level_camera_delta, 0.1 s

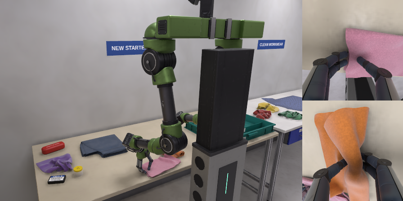R 120 790 1520, -24 96 -15, 82 29 50, 14, tips 0 -15 144, 12 16 145, -12 15 145. L -28 794 1194, 17 98 -4, 78 -11 62, 21, tips 0 19 146, 12 -20 147, -12 -19 147. Base. Camera 815, 0 28 96, 100 0 0

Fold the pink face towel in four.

R500500500500500500486t500508497i500493498m500495499 L504500503497501503490t500495500i500505500m500506500 B500500500
